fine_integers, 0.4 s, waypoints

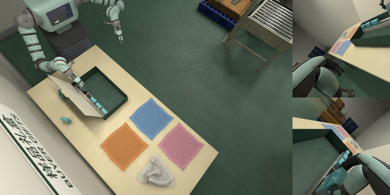R 590 -207 133, 11 3 -99, 99 12 11, 46, tips 13 10 104, 18 68 105, 3 69 105. L 496 244 202, 17 -4 -99, -95 25 -17, 43, tips 13 -11 104, 18 -67 105, 3 -67 105. Base. Camera 1297 -317 1257, -25 33 -91, 68 73 7
58986,-20730,13323,20406,23022,1439,4626,1281,969,10429,1775,6829,10520,345,6881,10489,49616,24364,20192,-18501,23960,-2051,4346,1268,-1129,10429,1757,-6724,10542,345,-6747,10547,0,0,0

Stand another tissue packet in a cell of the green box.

59851,-20959,12359,20836,22508,1141,3131,1346,1617,10451,1763,6449,10451,346,6690,10491,49615,24347,20188,-18504,23968,-2048,4339,1279,-1127,10428,1754,-6743,10543,341,-6764,10551,-5,14,1
